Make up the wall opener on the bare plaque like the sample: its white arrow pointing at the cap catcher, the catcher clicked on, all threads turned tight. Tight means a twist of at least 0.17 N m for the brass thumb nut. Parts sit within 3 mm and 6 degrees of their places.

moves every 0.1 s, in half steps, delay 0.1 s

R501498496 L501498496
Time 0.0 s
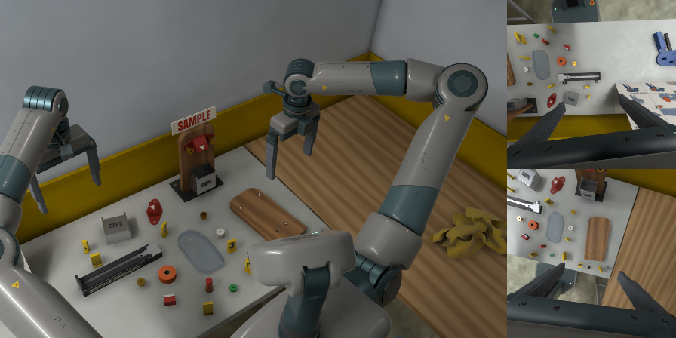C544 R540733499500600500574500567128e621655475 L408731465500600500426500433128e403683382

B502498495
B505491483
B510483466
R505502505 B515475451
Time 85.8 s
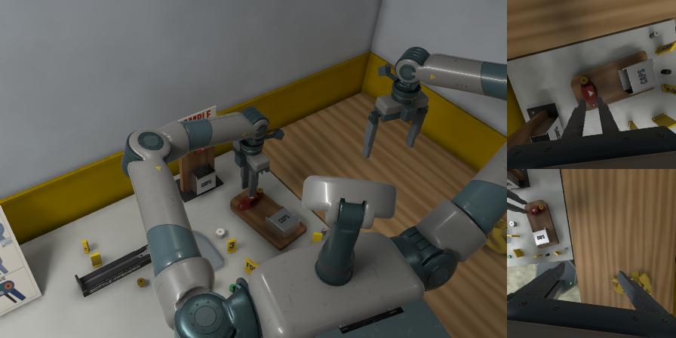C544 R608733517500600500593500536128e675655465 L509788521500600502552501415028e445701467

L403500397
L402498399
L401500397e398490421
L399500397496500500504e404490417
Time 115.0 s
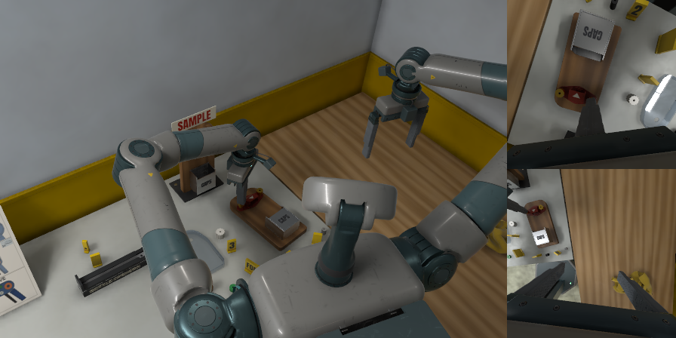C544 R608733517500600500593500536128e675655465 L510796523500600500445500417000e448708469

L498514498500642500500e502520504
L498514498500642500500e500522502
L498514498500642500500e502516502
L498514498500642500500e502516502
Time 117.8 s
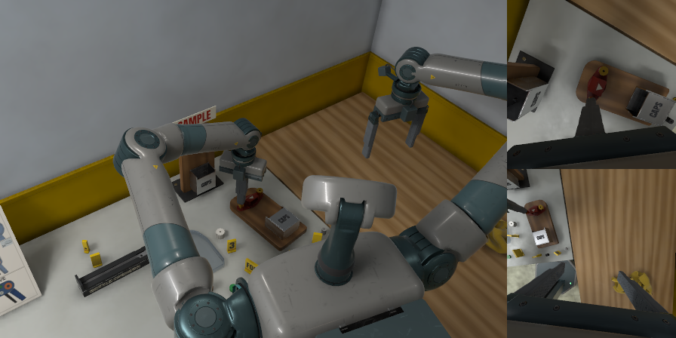C544 R608733517500600500593500536128e675655465 L510795523500600500600500501000e451699469

L500498498500360500500
L500498496500362500500
L500498498500360500500
L498498496500358500500
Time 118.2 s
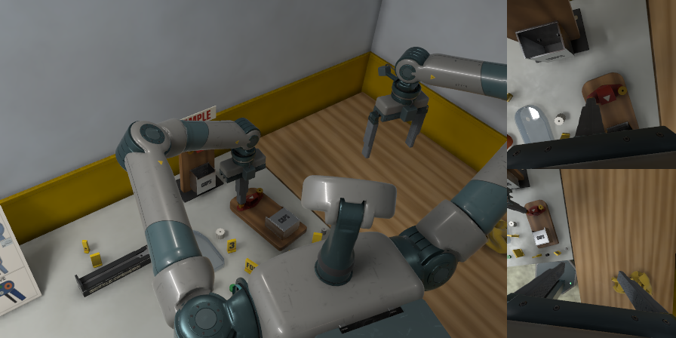C544 R608733517500600500593500536128e675655465 L510796523500600500565500576000e453695469

L498498498500356502500
L500498496500354502500
L502498498500356500500
L500496498500390500500
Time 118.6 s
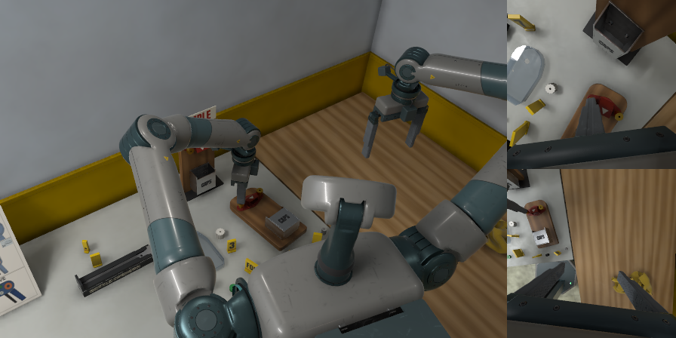C544 R608733517500600500593500536128e675655465 L510796523500600500494500600000e457690469

L498498498500438500500
hold
L498498498500494500500
L500498496
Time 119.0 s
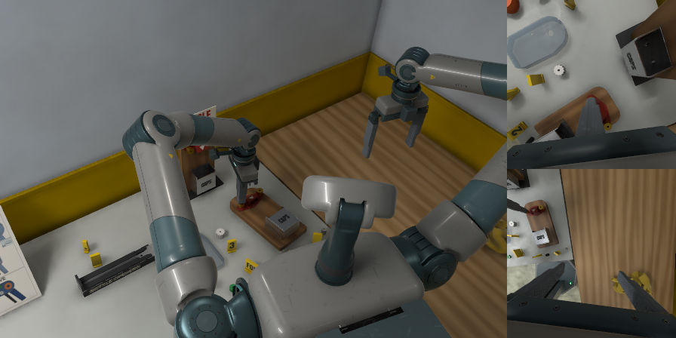C544 R608733517500600500593500536128e675655465 L510795524500600500467500594000e458688469

hold
hold
L500506498e508502503
L500516496502502500500e507508505
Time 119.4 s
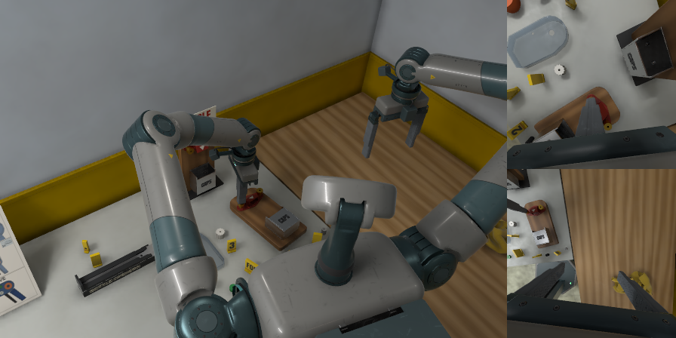C544 R608733517500600500593500536128e675655465 L510796523500600500467500594000e458688469

L500518496502536500500
L500514496502584500500
L500514496500624500500
L500514496498642500500
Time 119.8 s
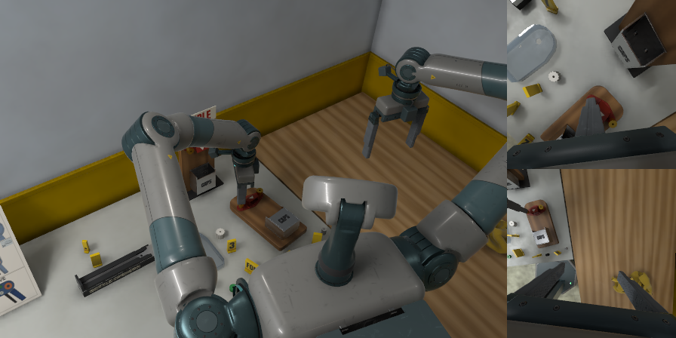C544 R608733517500600500593500536128e675655465 L510796524500600501516499599000e456690469

L500514496498646500500
L500514496500644500500
L500514496500642500500
L500514496500642500500e490536503
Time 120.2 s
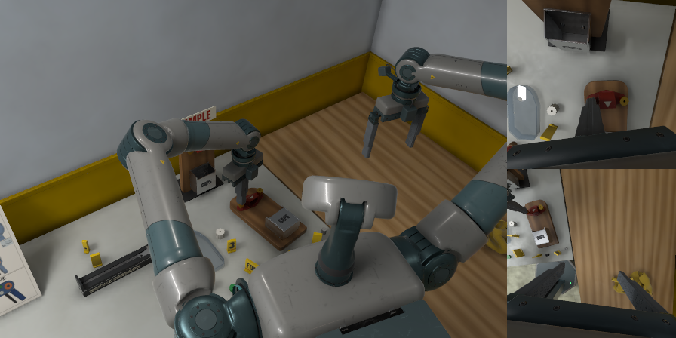C544 R608733517500600500593500536128e675655465 L510796524500600500585500552000e453696470

L500514496500642500500e492532503
L500514496500642500500e490532501
L500514496500640500500e490532501
L500514496500640500500e490534501
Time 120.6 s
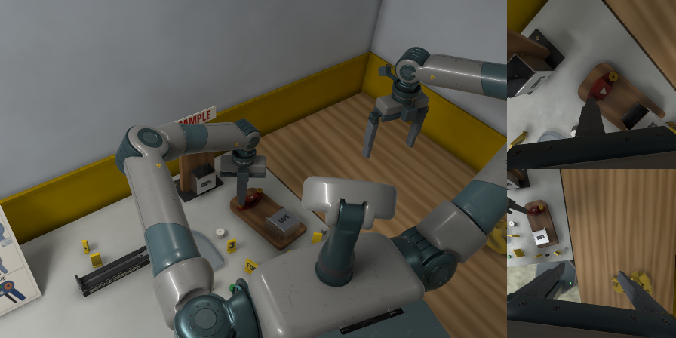C544 R608733517500600500593500536128e675655465 L510796524500600500598500481000e451700469

L500514496500640500500e492530501
L500514496500642500500e492532501
L500514496500642500500e494526501
L500514496500642500500
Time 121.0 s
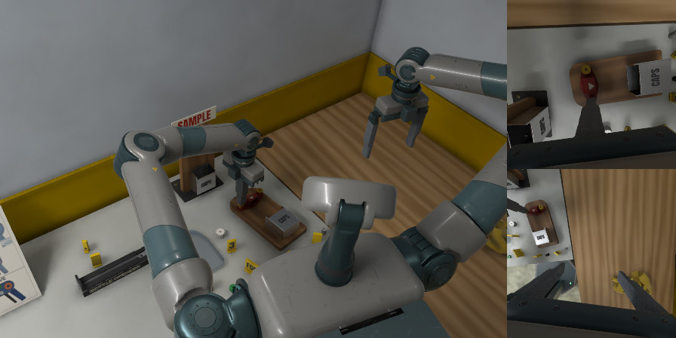C544 R608733517500600500593500536128e675655465 L510796524500600501550501414000e450703469

L500514496500640500500
L500514496500640500500
L500514496500642500500
L500514496500642500500
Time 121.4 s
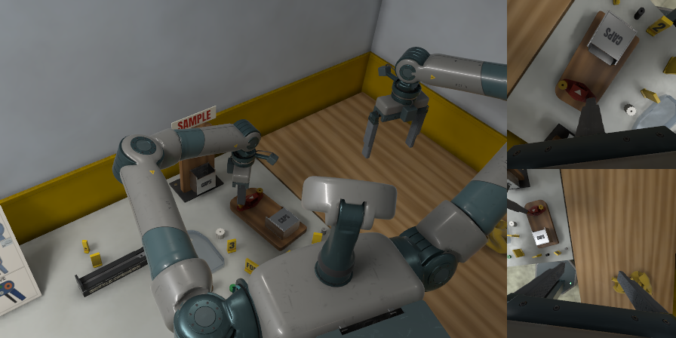C544 R608733517500600500593500536128e675655465 L510796523500600500469500405000e448706469

L500514496500642500500
L500514496500640500500e502520504
L500514496500640500500e500520502
L500514496500640500500e500520502
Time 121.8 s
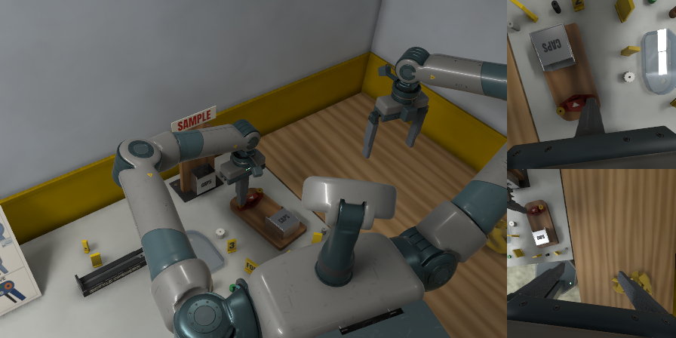C544 R608733517500600500593500536128e675655465 L510796523500600500404500470000e448708469

L500514496500642500500e500520502
L500514496500642500500
L500514496500642500500
L500508496500612500500
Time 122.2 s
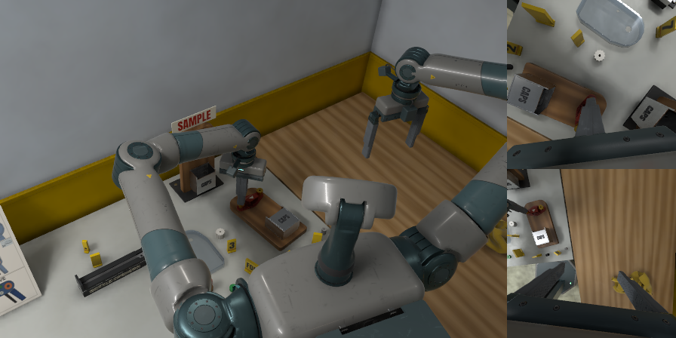C544 R608733517500600500593500536128e675655465 L510796523500600500410500543000e447710469

L500496496500566500500
L500492496500496500500
L500492496500432500500
L500492496502386500500e504490502
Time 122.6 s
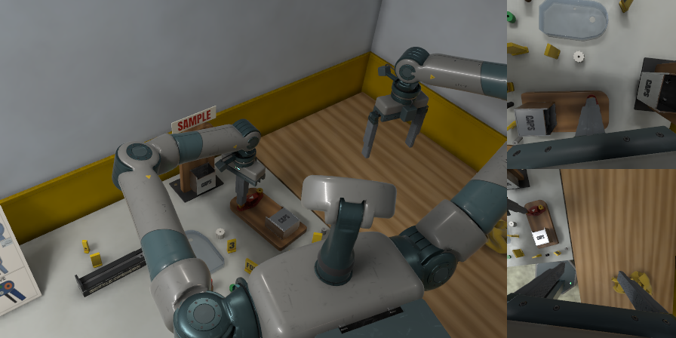C544 R608733517500600500593500536128e675655465 L511796523500600500416500554000e447710469

L500494496502366500500e506484501
L498496498502362500500
L498498498500360498500
L498498498500360498500
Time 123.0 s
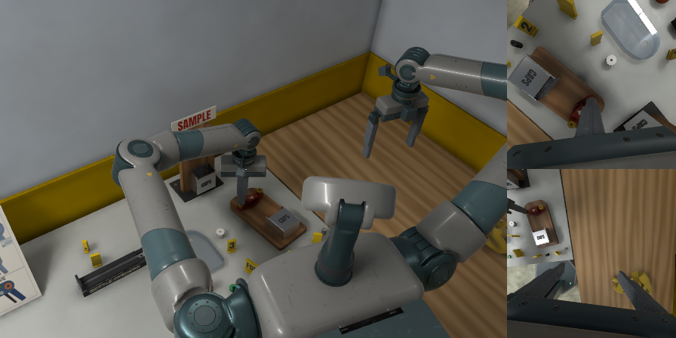C544 R608733517500600500593500536128e675655465 L510796523500600501403500475000e448707469

L500498498500360498500
L500498498500360500500e508490503
L500500498500360500500
L500498498500360500500e510484503
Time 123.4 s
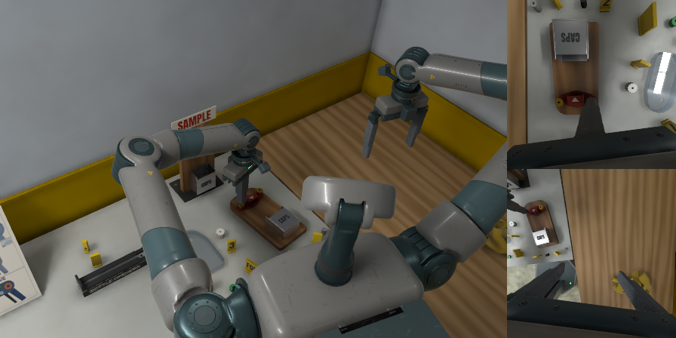C544 R608733517500600500593500536128e675655465 L510795523500600500455500411000e448705469

L500500498500360500500
L498498496502360500500
L500498498502360500500
L498498496502360498500e508480501
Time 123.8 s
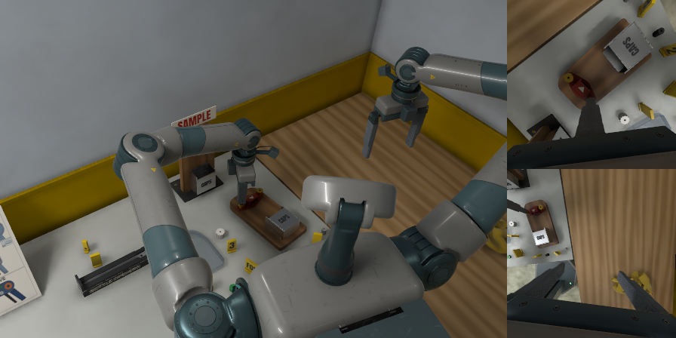C544 R608733517500600500593500536128e675655465 L510796523500600500547500412000e450703469

L500498498500360498500
L500498498500360498500
L500498498500360500500
L498498498500360500500
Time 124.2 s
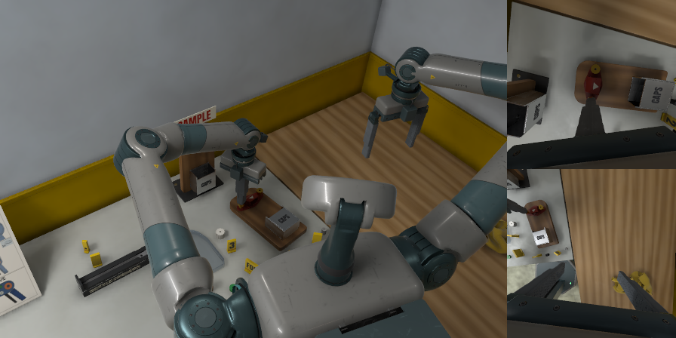C544 R608733517500600500593500536128e675655465 L511796523500600500595500468000e451699469

L498498496500360500500
L500496498500360500500e516474500
L500498496500360500500
L500498498500360500500
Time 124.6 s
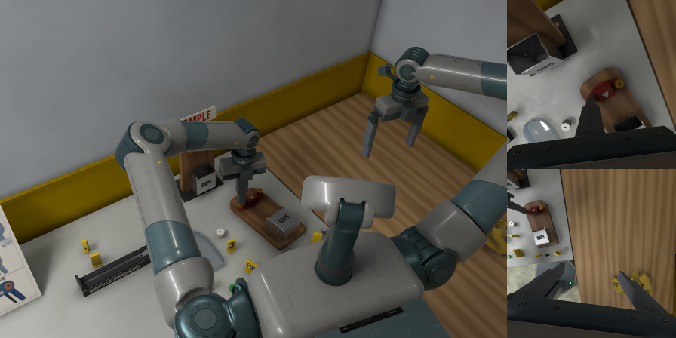C544 R608733517500600500593500536128e675655465 L511796523500600500587500550000e453694469

L498498498500360500500
L500498498500358500500
L500498496500356500500
L500498496500354500500
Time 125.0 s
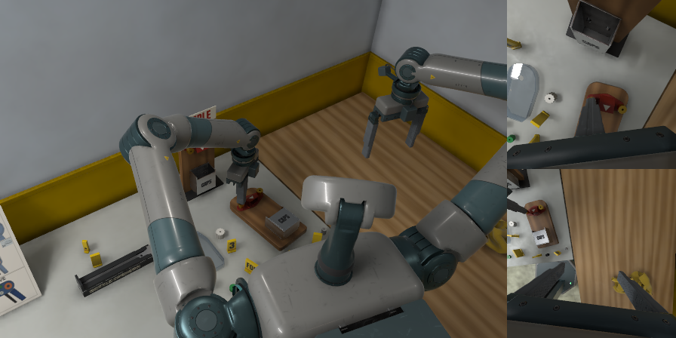C544 R608733517500600500593500536128e675655465 L511796523500600500519500598000e457689469

L498498496500380500500
L498496498500426500500
L500498498
hold
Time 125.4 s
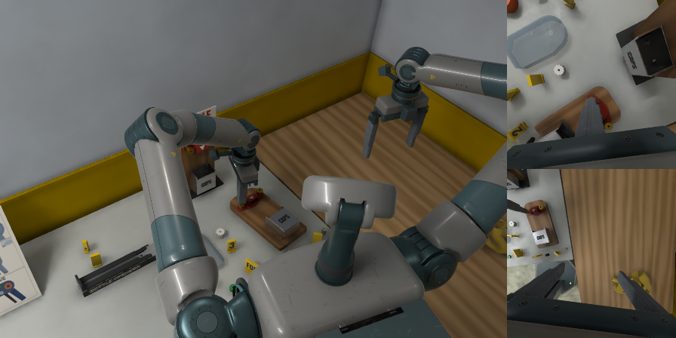C544 R608733517500600500593500536128e675655465 L511796523500600500465500594000e459686469

hold
hold
L498508498
L498516498500508500500
L498516498500550500500
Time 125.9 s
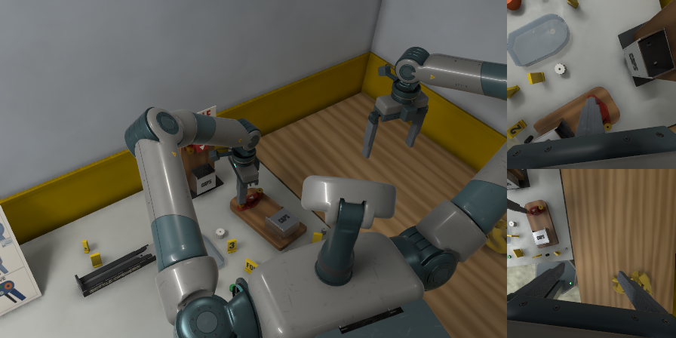C544 R608733517500600500593500536128e675655465 L510796523500600500466500594000e459687469

L498512498500596500500e489532505
L498512498500632500500e482538504
L498514498500644500500e482540504
L498514498500646500500
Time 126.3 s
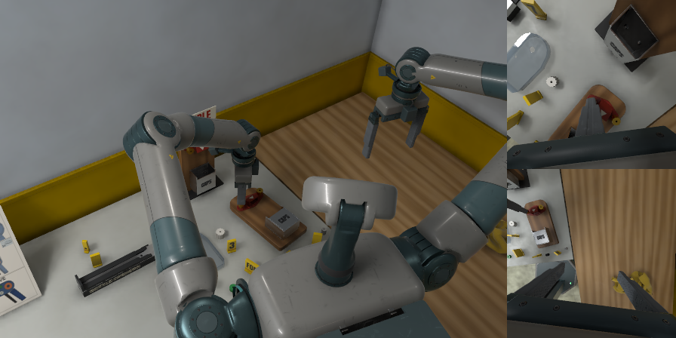C544 R608733517500600500593500536128e675655465 L510796523500600500520500598000e457691469

L500514498500644500500
L500514498500642500500
L500514498500642500500
L500514498500642500500
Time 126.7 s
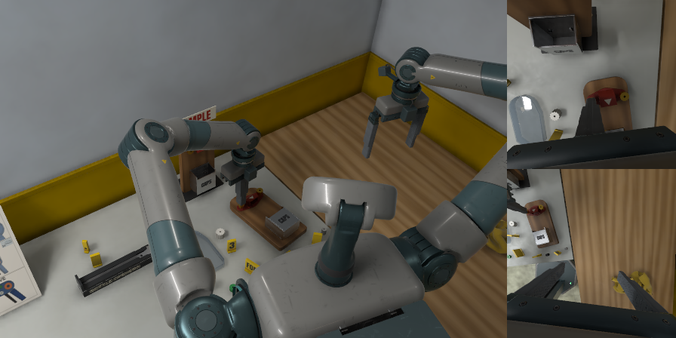C544 R608733517500600500593500536128e675655465 L510797523500600500588500548000e453696470

L500514498500642500500
L500514496500642500500e490530501
L500514496500640500500e492526501
L500514496500640500500
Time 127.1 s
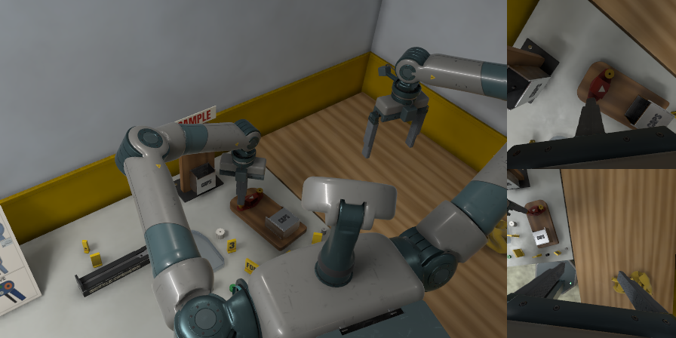C544 R608733517500600500593500536128e675655465 L510797524500600500594500466000e451700469

L500514496500642500500
L500514496500642500500
L500514496500642500500
L500514496500642500500
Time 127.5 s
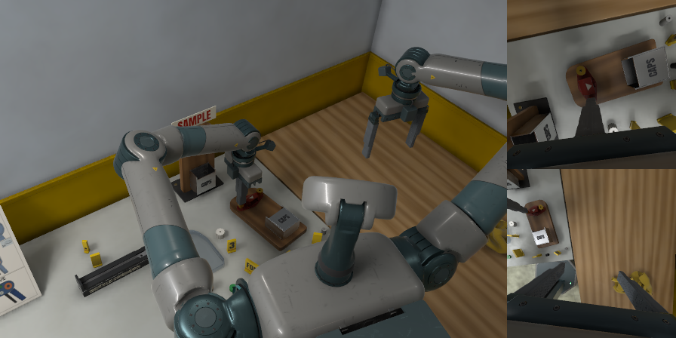C544 R608733517500600500593500536128e675655465 L510797524500600501536501407000e449704469

L498514496500642500500e498522502
L498514496500642500500
L498514496500640500500
L498514496500640500500
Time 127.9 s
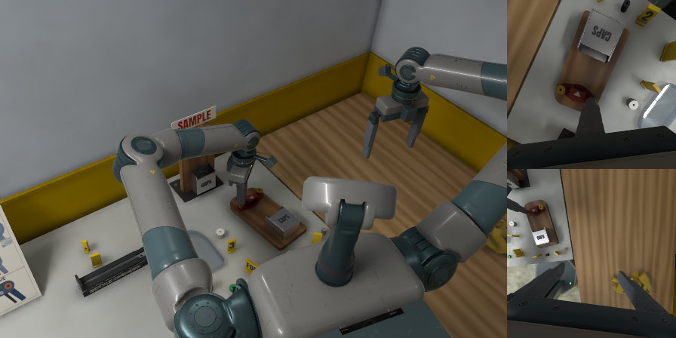C544 R609733517500600500593500536128e675655465 L511797524500600500445500417000e449706469

L498514496500640500500
L498514496500642502500
L498514496500642502500
L498514496500642500500e500518502
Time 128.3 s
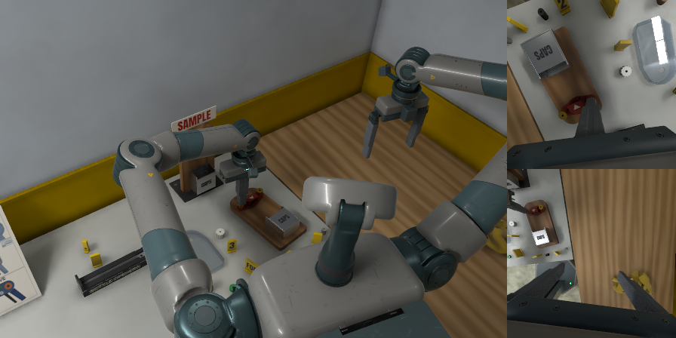C544 R608733517500600500593500536128e675655465 L511797524500600500403500476000e448709469

L498514496500642500500e500518502
L498512498500636500500e502512502
L498504498500598500500e502510502
L498494498500548500500
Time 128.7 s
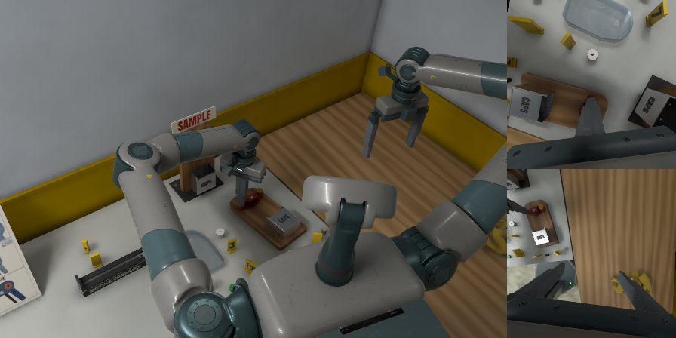C544 R608733517500600500593500536128e675655465 L511797523500600500416500555000e448710469

L498492498500476500500
L498490498502416500500
L500492496502378500500
L500496496500364500500
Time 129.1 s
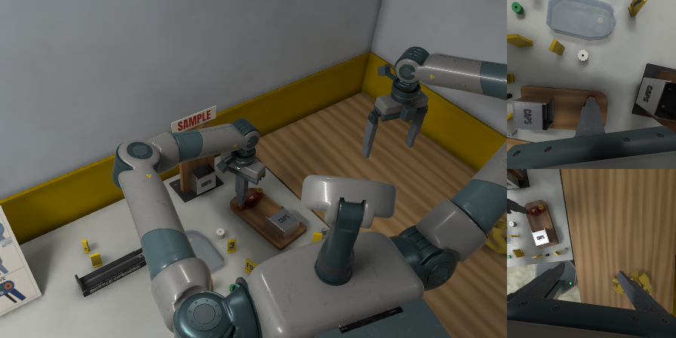C544 R608733517500600500593500536128e675655465 L510796524500600500408500539000e447709469

L500498496500360500500e508490503
L498500498500360500500
L500498498500360500500
L500498496500360500500e510484503
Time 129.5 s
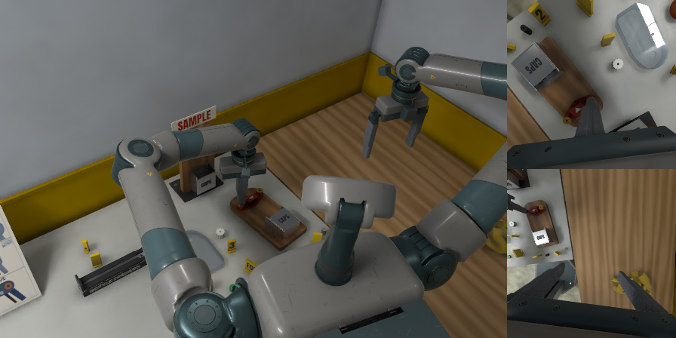C544 R608733517500600500593500536128e675655465 L510796523500600500409500458000e448707469

L500498498500360500500
L500498498502360500500
L498498496500360500500
L498498498502360498500
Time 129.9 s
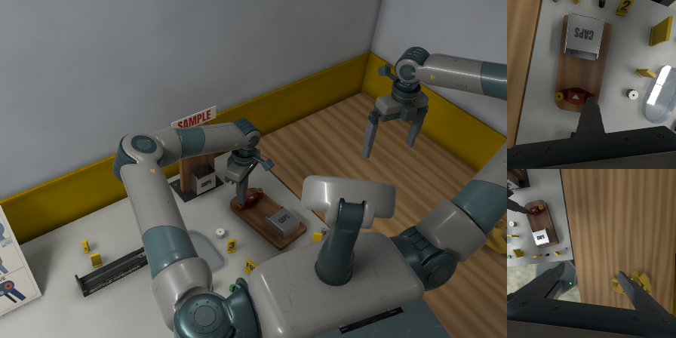C544 R608733517500600500593500536128e675655465 L510796523499600500472500404000e449704469

L498498498502360498500e508482501
L500498498500360500500
L500498496500360500500
L500498498500360500500
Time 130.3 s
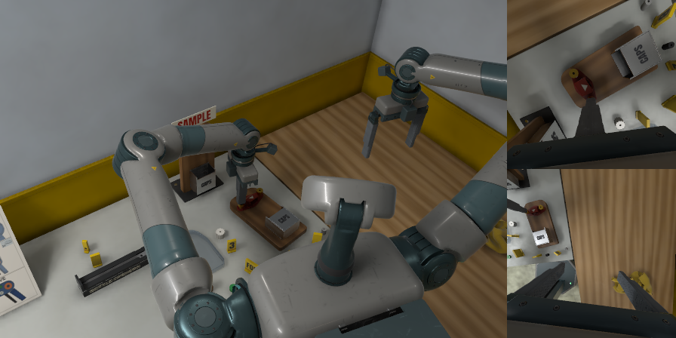C544 R608733517500600500593500536128e675655465 L510796524500600500554500416000e451700469

L500498496502360500500
L500498498500360500500
L500498496500360500500e516476502
L500498498500360500500
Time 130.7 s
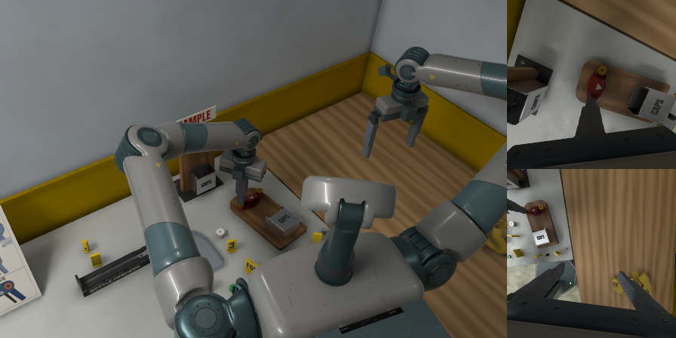C544 R608733517500600500593500536128e675655465 L510796523500600500599500485000e452697469

L498498498502360500500
L498498498502360500500
L498498498500356500500
L500498496500354500500e529470503
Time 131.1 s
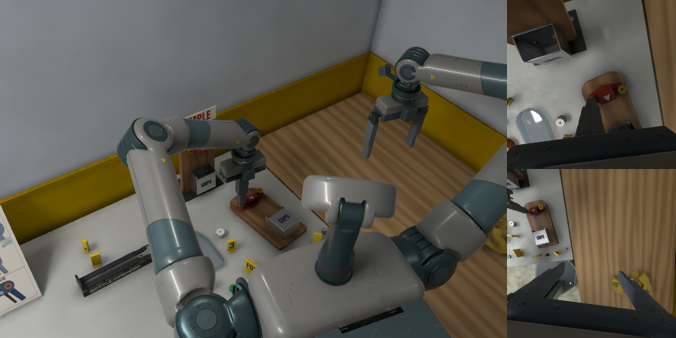C544 R608733517500600500593500536128e675655465 L510796523500600500576500565000e455692469

L500498498500354500500
L500496498500354500500
L500498498500358500500
L498498498500398500500
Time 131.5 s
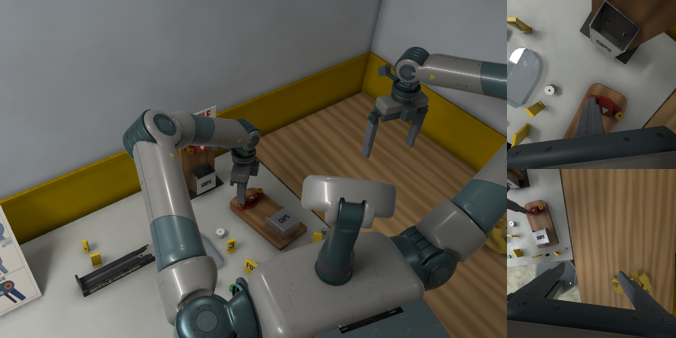C544 R608733517500600500593500536128e675655465 L510796523500600500487500599000e460685469

L498498498500446500500
hold
hold
hold
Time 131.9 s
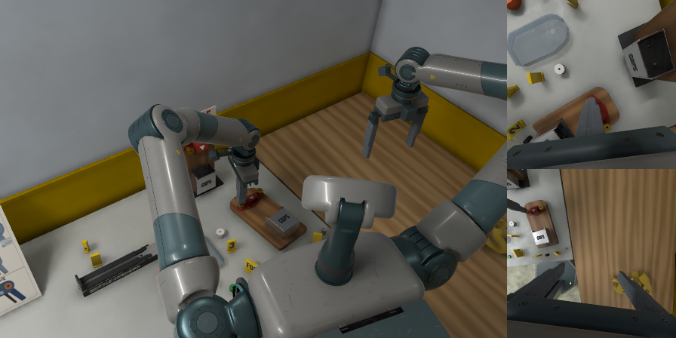C544 R608733517500600500593500536128e675655465 L510796524500600500464500593000e461684469

L500508496
L499516494500508500500
L499516494500548500500
L500512496500592500500
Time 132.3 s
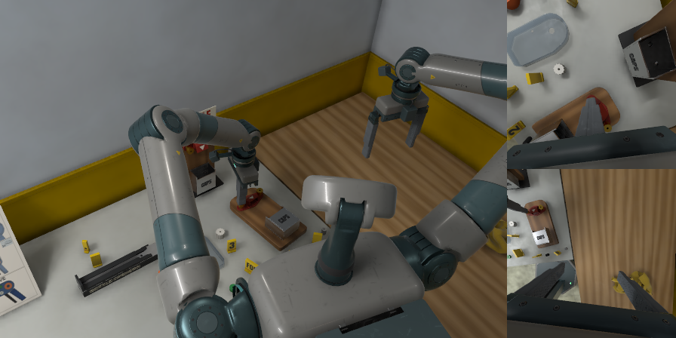C544 R608733517500600500593500536128e675655465 L510797523500600500471500596000e461685469

L500512496500626500500
L500512496500638500500
L500512496500642500500
L500512496500642500500e482540504
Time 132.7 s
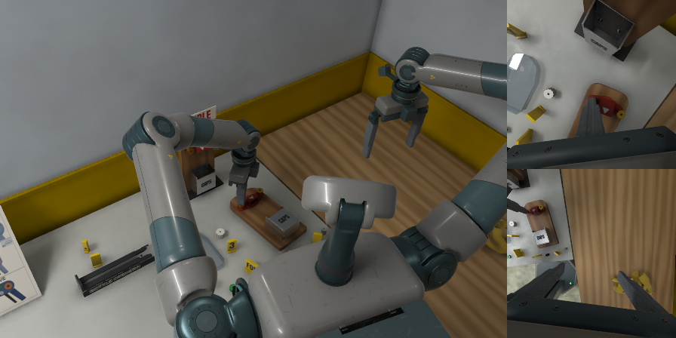C544 R608733517500600500593500536128e675655465 L510797524500600500547500588000e457691470

L499512494500642500500e484538504
L499512494500642500500e484536502
L499512494500644500500e484538502
L499512494498644500500e488538503
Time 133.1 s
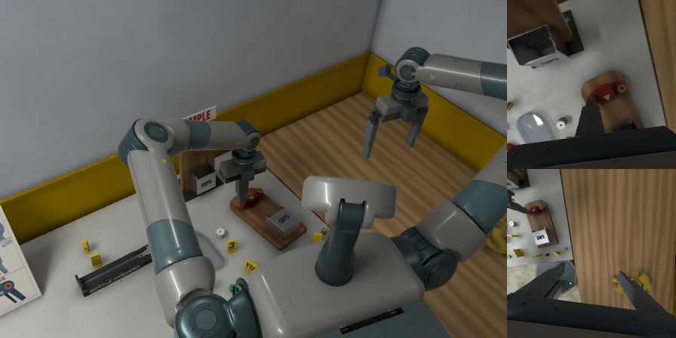C544 R608733517500600500593500536128e675655465 L510797524500600501597500523000e453695469

L499512494498642500500e490536503
L499512494498642500500
L499512494500642500500
L497512494500642500500
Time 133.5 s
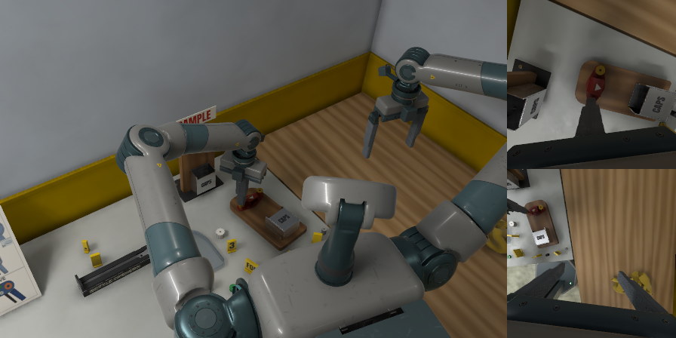C544 R608733517500600500593500536128e675655465 L511797524500600500581500441000e451700470

L497512494500642500500
L496512496498642500500
L494512497498642500500e496528502
L494512499500642500500e498520502
